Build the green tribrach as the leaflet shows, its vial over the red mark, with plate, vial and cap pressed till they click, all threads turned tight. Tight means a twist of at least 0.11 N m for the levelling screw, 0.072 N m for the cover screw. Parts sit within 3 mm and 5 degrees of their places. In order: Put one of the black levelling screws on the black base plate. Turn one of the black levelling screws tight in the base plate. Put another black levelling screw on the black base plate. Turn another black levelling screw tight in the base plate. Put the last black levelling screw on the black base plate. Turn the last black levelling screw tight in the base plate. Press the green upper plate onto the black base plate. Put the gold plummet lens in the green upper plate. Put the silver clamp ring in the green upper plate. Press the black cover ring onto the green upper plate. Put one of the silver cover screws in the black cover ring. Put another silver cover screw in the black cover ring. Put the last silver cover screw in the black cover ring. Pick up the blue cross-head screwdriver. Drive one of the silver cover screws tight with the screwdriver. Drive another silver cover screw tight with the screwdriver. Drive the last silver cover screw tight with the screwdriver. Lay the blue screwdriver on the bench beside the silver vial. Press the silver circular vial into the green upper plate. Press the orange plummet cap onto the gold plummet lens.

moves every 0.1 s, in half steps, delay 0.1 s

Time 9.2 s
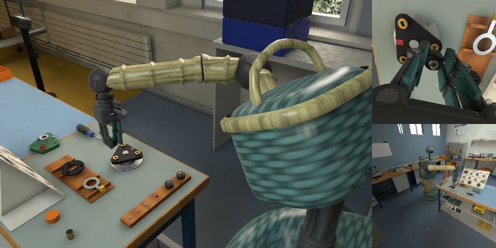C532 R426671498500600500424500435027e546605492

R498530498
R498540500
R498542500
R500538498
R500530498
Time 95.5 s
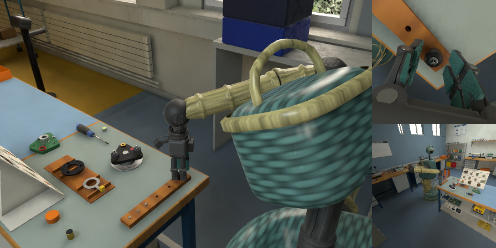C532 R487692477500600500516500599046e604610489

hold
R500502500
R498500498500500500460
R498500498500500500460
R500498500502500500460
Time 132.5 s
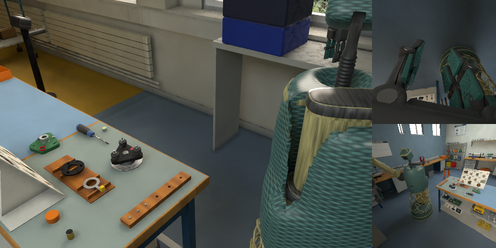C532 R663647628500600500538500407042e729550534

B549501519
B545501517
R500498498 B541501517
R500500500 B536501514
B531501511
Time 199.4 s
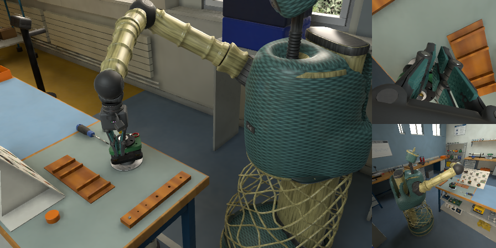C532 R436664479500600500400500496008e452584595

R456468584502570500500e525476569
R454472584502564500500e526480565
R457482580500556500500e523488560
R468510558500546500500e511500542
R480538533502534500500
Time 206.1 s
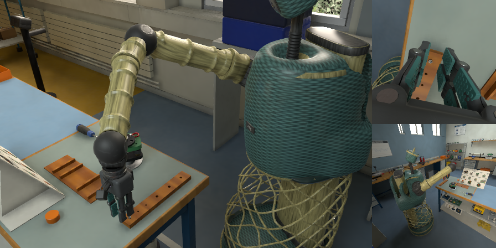C532 R445687427500600500423500564024e455594543

hold
R502512500
R502526500
R502532498
R502526498
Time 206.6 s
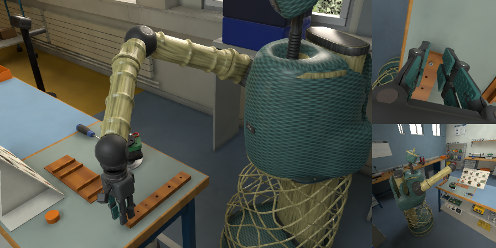C532 R445690427500600500423500564024e454595542

R502520500
R500516502e494512499
hold
R500502500
R500502500500500500476
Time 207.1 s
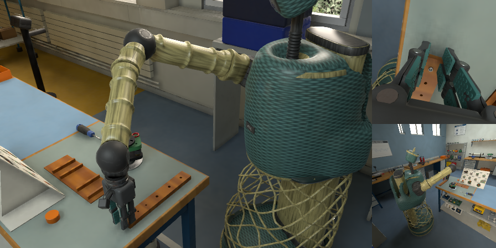C532 R446694427500600500423500564024e453598542

hold
hold
hold
hold
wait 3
R502486500
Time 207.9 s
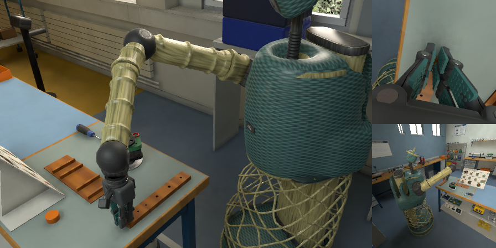C532 R446695427500600500423500564008e453598542

R502470502500498500500
R501450508500490500500e503480517
R500438522500478500500e499476532
R498440550500462500500e490476559
R495448578502444500500e482482584
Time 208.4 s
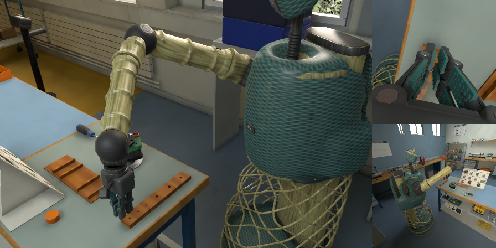C532 R446685429500600500418500557008e454593546

R495456592502432498500e478492598
R495462596502424498500e477500602
R497464595502416498500e481506602
R497464595502412498500e484510601
R495464596502410498500e488514601
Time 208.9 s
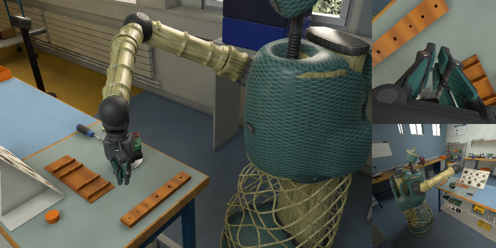C532 R444672456500600499401500486008e448592578

R495464596502410498500e492516602
R497466597502412500500e496518599
R497466595502416500500e500518597
R497466597502422498500e505518596
R495474592502430498500e508518590
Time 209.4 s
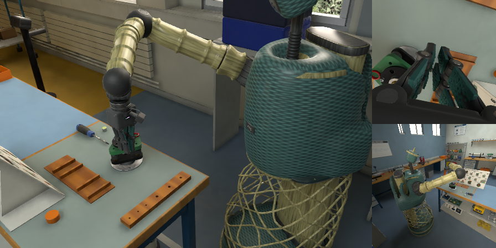C532 R443662480499600499438499422008e447595601

R496500572502444498500e503526569
R498526548502460498500e499530544
R498536522502476500500e496524522
R501528506502488500500e495516505
R502514500
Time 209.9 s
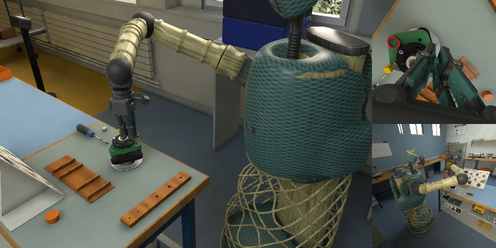C532 R442665497500600500481500402008e448602618

hold
hold
hold
R502516500
R502530500
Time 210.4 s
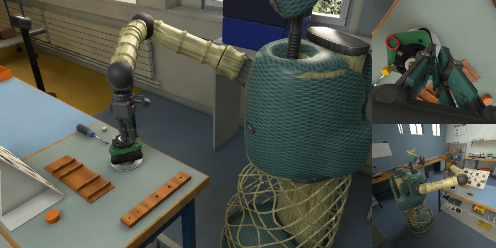C532 R442667498500600500481500402008e447603618

R502528500
R500520500
R500516498
R502514498
R500508500
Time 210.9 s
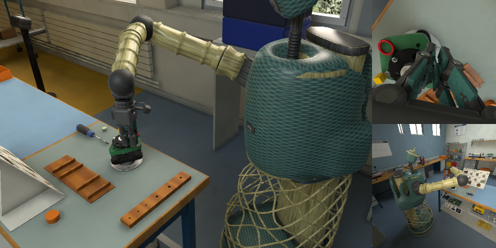C532 R443673498500600500481500402008e447605618

hold
hold
R497504491500542500500e499498494
R494504485498586500500e501488484
R491504482498602500500e503478482
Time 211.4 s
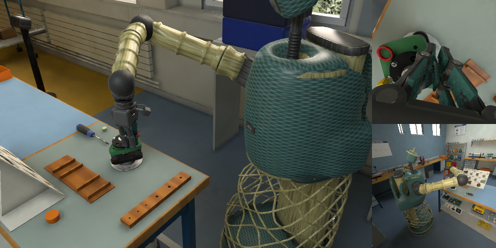C532 R442673496500600500451500413008e447603616

R488504486498604500500e507472483
R486502488498606500500e508472485
R483502491500606500500e508476487
R483502495500606502500e508476489
R482502499500606502500e511472494
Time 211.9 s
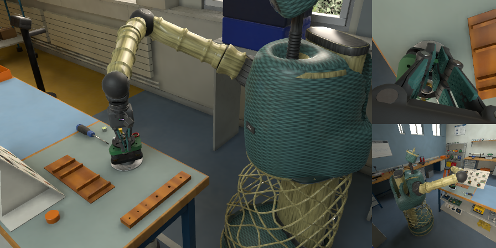C532 R438673493501600500401501484008e448597613

R481502503500606502500e513470496
R483500505500600502500e512472498
R489500504500564502500
R496500501500524502500
hold
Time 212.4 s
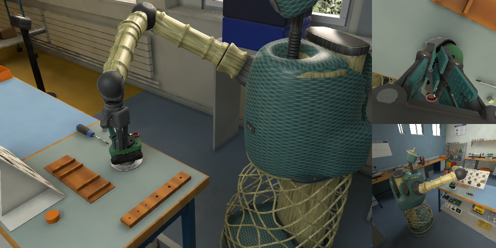C532 R434673494500600500420500560008e451590612

hold
R500500498500498500510
R500500498500498500504
R500500498500500500500
hold
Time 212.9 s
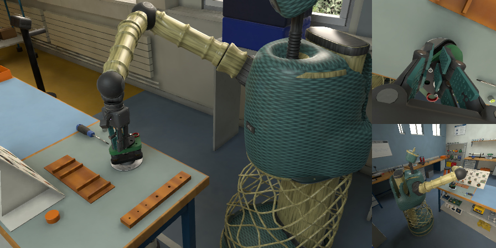C532 R434673494500600500420500560012e451590611

hold
R500500500
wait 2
R500478502
R495458507498504498540
R475456532493516491500e509504544
R452468559489528482500e506528574
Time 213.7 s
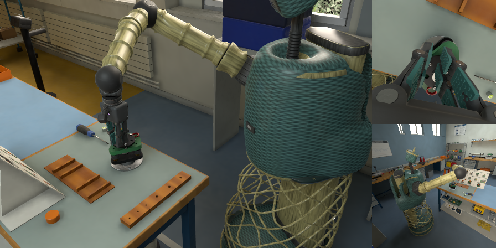C532 R433667496502600499422502562026e453588613

R437486575484538473500e506542586
R437496577485544469500e507550584
R442498572487546466500e505552572
R442498568488548462500e506546562
R445500564490548460500e504544549
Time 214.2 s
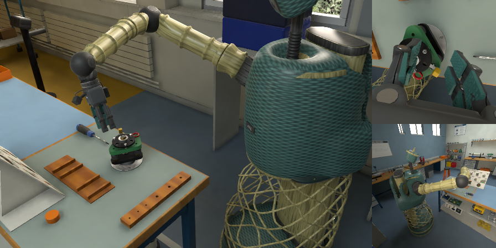C532 R415664517528593478462532587052e455602637

R447500562495544459500e502544539
R450498561497542457500
R450498559499542453500
R450498561502540452500
R447498562504536450500e493536507
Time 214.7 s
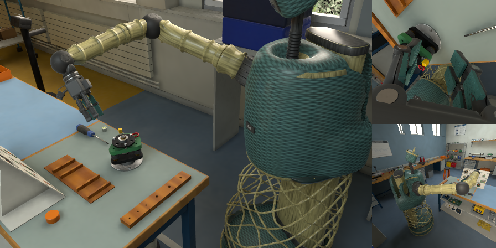C532 R400663535552575459516539591052e455611645

R447498564504534448500
R445500566506532448500
R440500569508528449500
R440506571510524449500e476542474
R447534562510518453500
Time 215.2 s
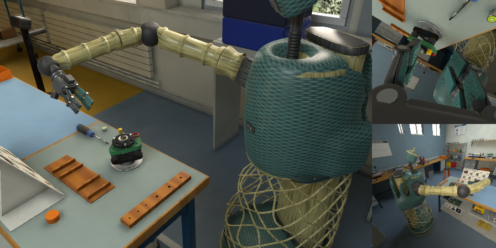C532 R385663552567551446553518583052e452619643

R458560546508514461500
R478576523506506477500
R495578505
R503560496
R503536496
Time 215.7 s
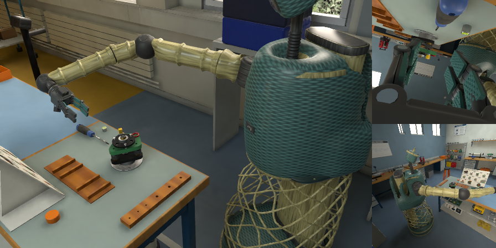C532 R378680561573537442562500578052e446632636

R502516498
R502504498
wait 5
R502498498
hold
hold
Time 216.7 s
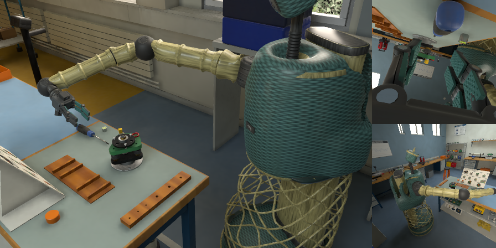C532 R378684561573537443562500579052e446633636

R508514491
R514532486e503516509
R514542488
R509540493
R505530497
